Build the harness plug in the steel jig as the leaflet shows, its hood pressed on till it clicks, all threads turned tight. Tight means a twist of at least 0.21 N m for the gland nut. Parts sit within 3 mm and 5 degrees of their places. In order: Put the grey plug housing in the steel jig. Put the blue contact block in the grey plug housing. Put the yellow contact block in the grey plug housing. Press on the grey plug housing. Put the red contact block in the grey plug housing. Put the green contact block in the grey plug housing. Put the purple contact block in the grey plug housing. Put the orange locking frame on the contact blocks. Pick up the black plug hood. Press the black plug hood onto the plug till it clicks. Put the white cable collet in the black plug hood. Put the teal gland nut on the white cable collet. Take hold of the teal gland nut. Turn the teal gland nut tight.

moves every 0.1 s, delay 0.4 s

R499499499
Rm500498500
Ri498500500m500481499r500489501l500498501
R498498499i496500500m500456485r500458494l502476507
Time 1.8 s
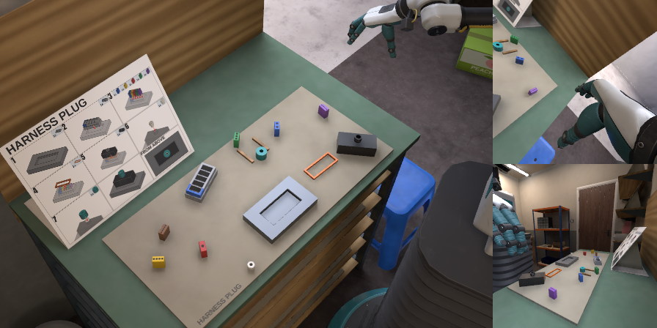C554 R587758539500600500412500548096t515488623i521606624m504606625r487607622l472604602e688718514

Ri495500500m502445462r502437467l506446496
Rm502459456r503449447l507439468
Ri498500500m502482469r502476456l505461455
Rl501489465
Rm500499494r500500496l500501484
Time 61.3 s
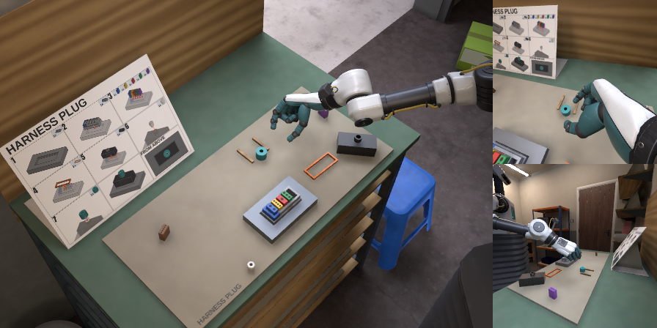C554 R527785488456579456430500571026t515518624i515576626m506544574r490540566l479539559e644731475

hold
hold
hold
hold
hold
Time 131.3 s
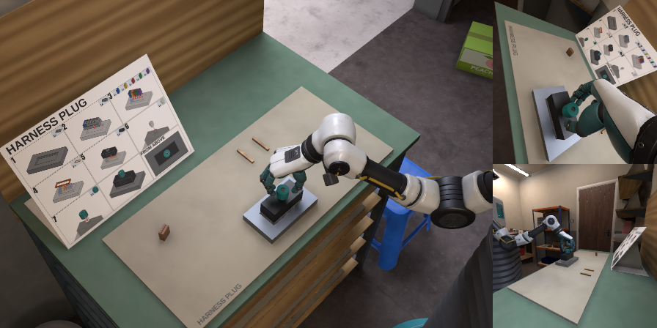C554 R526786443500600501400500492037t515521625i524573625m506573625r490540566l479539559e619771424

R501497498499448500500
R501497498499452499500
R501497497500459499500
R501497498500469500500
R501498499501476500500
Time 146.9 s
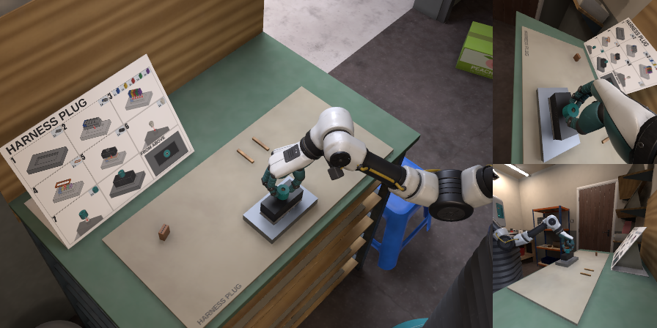C554 R526786443500600499400500497023t515528624i524566625m506565625r490540559l479540553e619771426

R501498499501520499500
R502498499500519499500r500501499l500501499
R502499498500519499500
R502499499500527500500
R502499499500541500500
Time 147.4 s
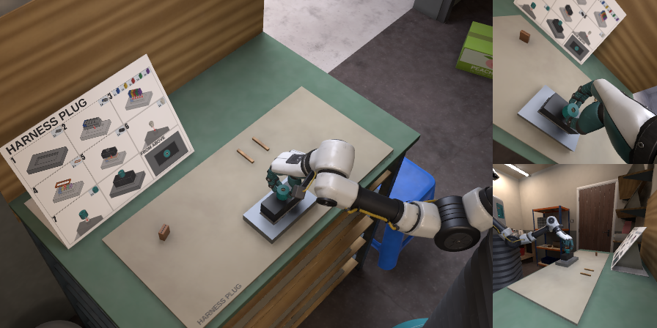C554 R526786443499600500422499562023t515528624i524566625m507565625r490542557l478541552e617769409

R502499499500551500500
R502499499500556499500
R501499498500554499500
R501499499500550500500
R501499499500536500500
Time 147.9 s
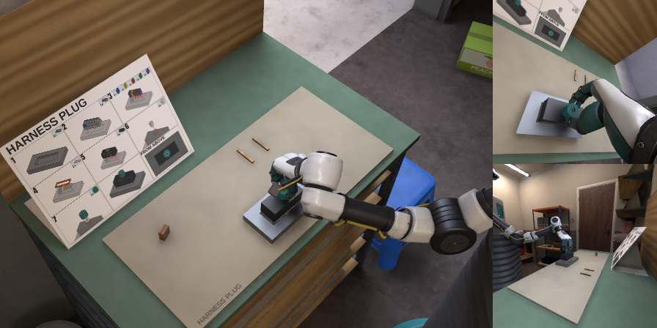C554 R527786443499600500461500592023t516528624i524566625m507565625r490543556l478542551e611764405

R502498500500519500500
hold
R502499499
hold
Rt501511497i499495498m499496498
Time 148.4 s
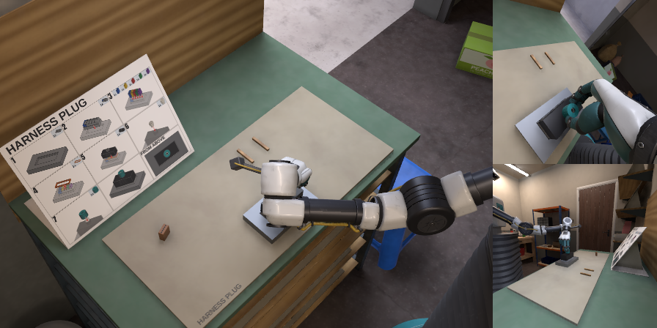C554 R526786443500600500539500592023t516528624i524566625m507564625r490543556l478542551e595746407

R501499499500494500500t500504499i500498499m500499499
R502499499500486500500t500499500i500501500m500501500
R502499499500471500500t500497500i500503500m501503500
R502498500500457500500t499495500i500505500m500505500
R501498500501448500500t499494500i500507500m500508500r500500503l500499503
R500498500501446501500t499496500i500504500r500499504
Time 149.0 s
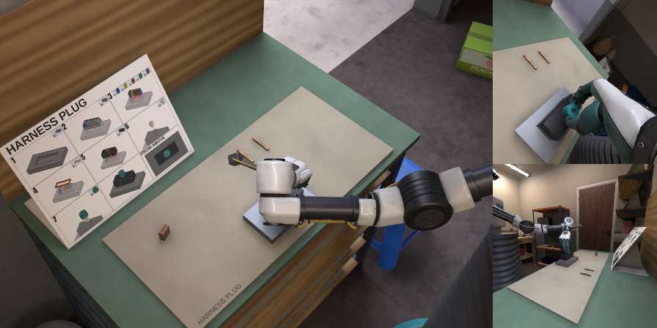C554 R526786443500600500546500589023t516527624i524566625m506564625r490543556l478542551e594744408

R500499499501446501500t500499500r500498507l501498506
R500499499500445500500m500501500r500499504l500499503
R500498499500446500500t500501500r499501503
R500498499500446500500r500500502l500500502
R500498500500445501500r500500502
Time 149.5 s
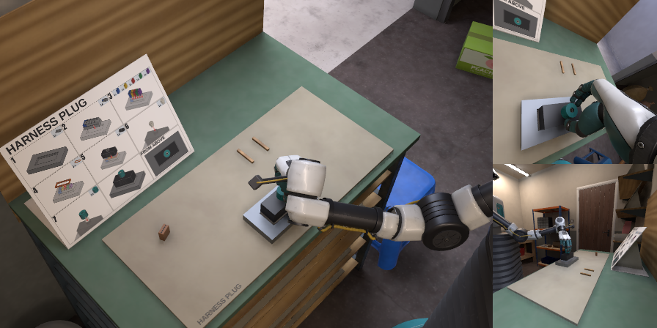C554 R527786443500600500477500597038t515520625i524573625m506572625r490542558l478541553e608761405

R500498500500444501500
R501498500500445500500r500499501l501500502
R501498499499445500500r500499501
R500498499499445500500r500499501
R500498499499445500500
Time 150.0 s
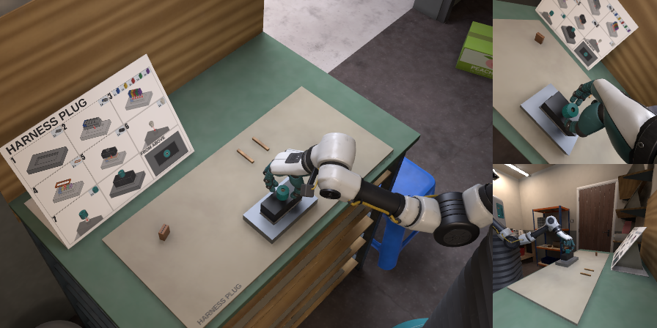C554 R526786443501600500412500548037t515521625i524573625m506573625r490541564l478540557e618771415

R500498498499445500500r500500501
R501497498499446499500
R501497497499449499500
R502497498499452499500
R502497498499458500500
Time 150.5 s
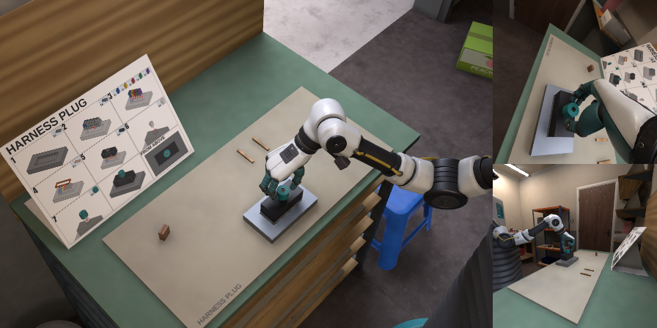C554 R526787443500600501414500449037t515521625i524573625m506573625r490540566l479539559e616766435

R501497499500468500500
R500498499501475500500
R500498499501479500500
R501498499501485500500
R502497499500492500500
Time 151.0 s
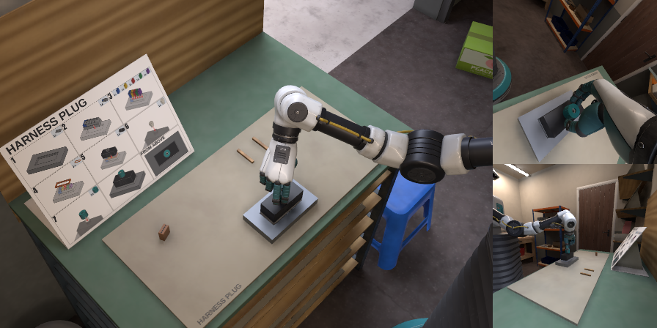C554 R526787443500600500482500402037t515521625i524573625m506573625r490540566l479539559e600747439

hold
hold
hold
R502499498501503500500t500506500i500496500m500495500
R502499498501505501500
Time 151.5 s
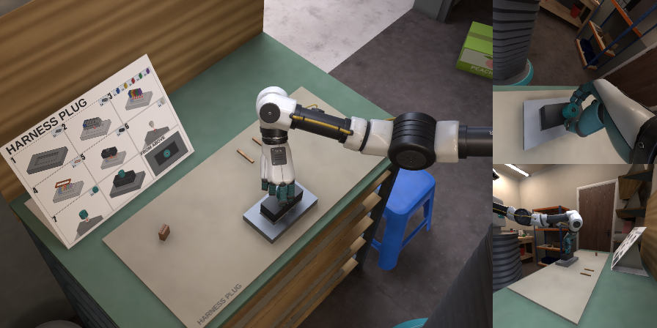C554 R525787443500600500514500401037t515521625i524573625m506573625r490540566l479539559e591731436

R502499498500505501500i500496500
R502498498500505500500t500505500i500496500m500495500
R502498498500505500500t500505500i500496500
R502498498500507500500t499500500i500496500m500495500
R502498498500515500500t500504499i500499500m500499500
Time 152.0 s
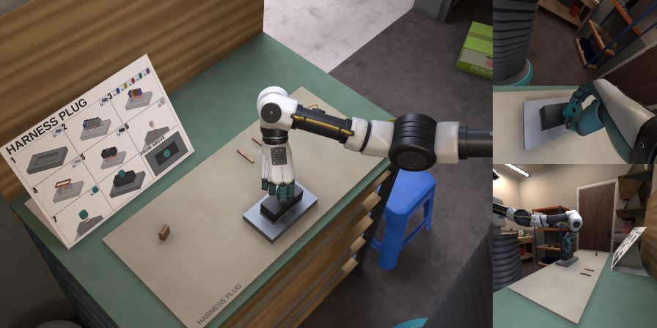C554 R526787443500600501511501401030t515525625i524570625m506569625r490540566l479539559e592734436

R502498498499525500500t501509497i499498499m500497498r500500498l500500499
R502498499499535500500t503516496i499496499m499496498r500500497l500500497
R502498500499542501500i499495499m499494498
R501498500500547501500i499493499r500500497
R501498500500552500500i499492498r500500497l501501498
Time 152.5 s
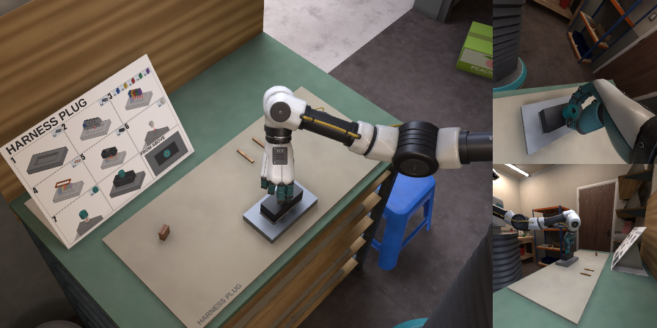C554 R526786443500600501497501400025t514526625i524566625m507565626r490540566l479539559e596741438

R501498499500556500500l501501498
R502498499500557500500r500500497l501501498
R502498499500558500500m500493497l500500498
R502498499501557500500r500501497l500500498
R501499498501557500500
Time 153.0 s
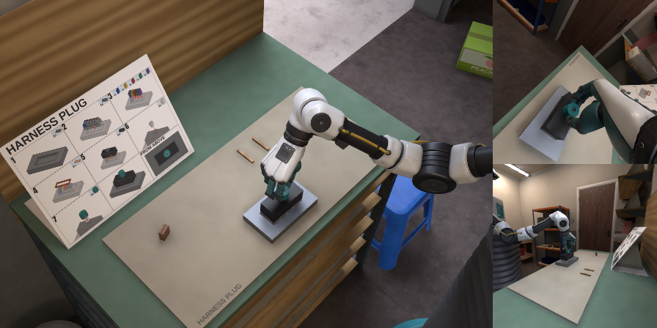C554 R526787443500600500431500427023t515529624i524567626m506566625r490540562l479540556e612761439

R501499497501558499500m500494498r500501498l500501498
R501499498501557499500
R501498498501557499500r499501498
R502498499501557499500
R502498499501557499500
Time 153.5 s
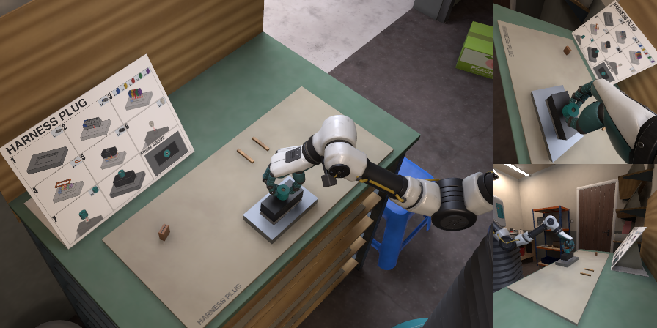C554 R526786443500600500400500507023t515529624i524567625m506566625r490541558l479541553e620771420

R502498499501557499500
R501499498501558499500
R501499498500555500500
R501499499500550500500
R501498499499536500500
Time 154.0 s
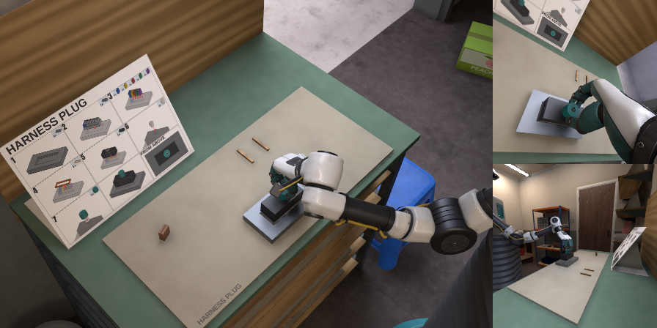C554 R527787443500600499459500591023t515529624i524567625m506565625r490542556l478542551e611765405

R502498500499518500500
hold
R502498499500501500500
hold
hold
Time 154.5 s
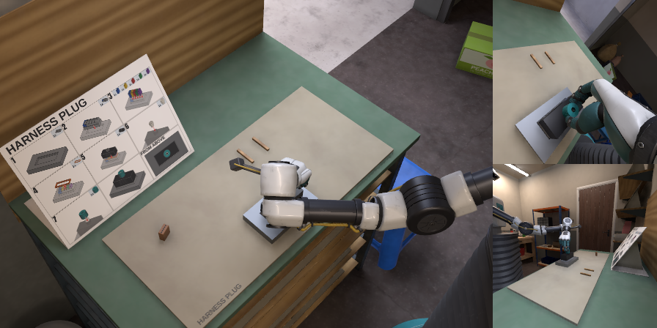C554 R526787442500600500543500590023t515528624i524567625m506565625r490542556l478542551e595745407

R502499499500494500500t501511498i499495499m500496499r500501500
R502499499500486500500t500504499i500498499m500499499
R502499499500471500500t500499500i500501500m500501500r500499500
R502498500501457500500t499497500i500503500m500504500r500499500
R502498500501447500500t499495500i500505500m500506500
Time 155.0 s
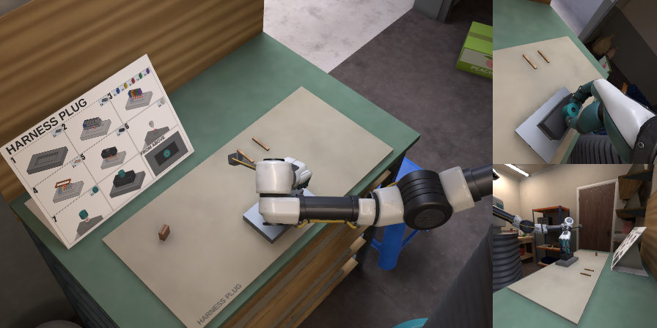C554 R526787443500600499548500588023t515528624i524566625m506565625r490542556l478542551e594744408

R501498500501444500500t499494499i500506500m500506500r500499504l500499501
R500498500501444501500i500503500m500504500l500498505
R500498500501444501500t500498499r500499507l500499504
R500498499500444501500m500501500l500499503
R500498499500444500500t500501500r500500504l500500502
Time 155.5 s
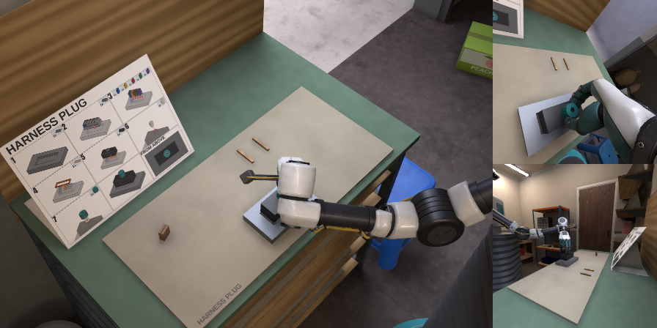C554 R527787443501600499505501600028t516525625i524569625m506567625r490541556l478542551e605758405

R500498499500444500500r500500502
R500498500500443500500r500500502l501500502
R500498500499443500500
R500498500499444500500l500500502
R500498499499444500500l500500502
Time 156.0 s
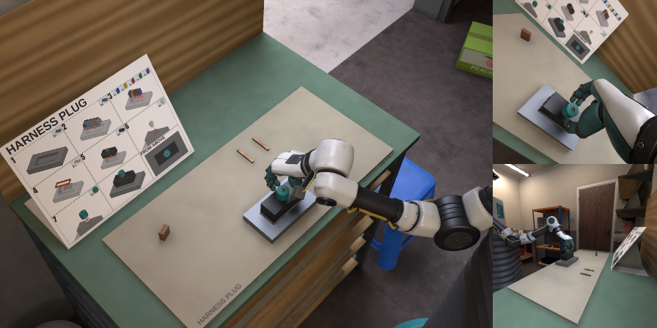C554 R526787443500600500416500554037t515521624i524573625m506572625r490540564l478540556e617770411

R500498498499444500500
R501497497499444500500
R501497497499444500500
R501498498499449499500
R500497499500455499500
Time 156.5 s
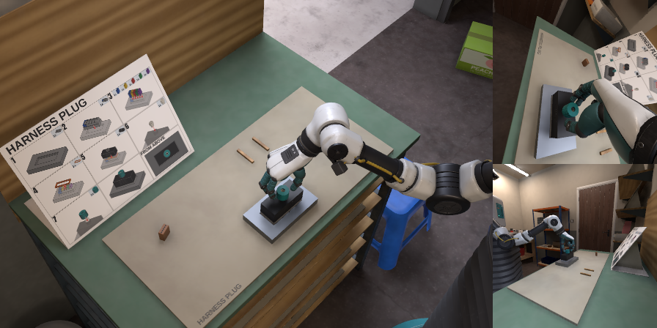C554 R526787443500600501408501461037t515521624i524573625m506572625r490540566l478540559e617767433

R501497499500472500500
R501497498500487500500
hold
R502498499500500500500
hold
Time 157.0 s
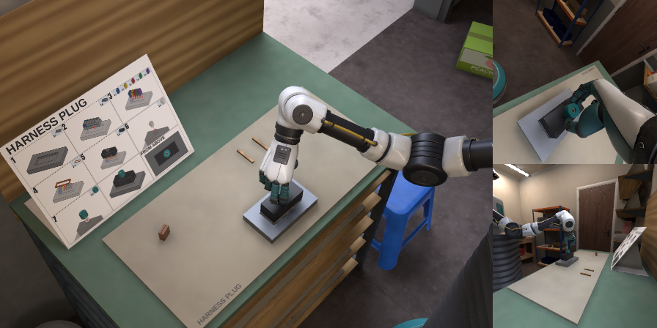C554 R526787443500600501467501406037t515521624i524573625m506572625r490540566l478539560e602750439

hold
R500498499500502500500t500504500i500495500m500496500
R500498499500504500500
R501499500500506500500i500495500m500496500
R501499499500506500500t500503500i500495500m500496500
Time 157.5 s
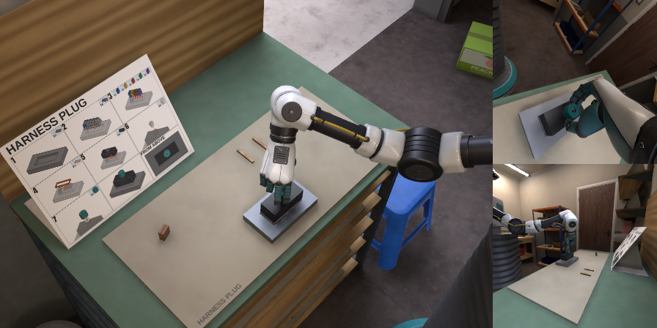C554 R526787443500600501484501401037t515521624i524573625m506572625r490540566l478539560e599746439

R501498499500505500500i500495500m500496500
R501498499500507500500t500503501i499500500m500496501
R502498499500515500500t500498500m500496500
R502498499499525501500t500501500i499497500m500499500
R502498500500537501500t500506499i500493499m500498499r500500499l501500499
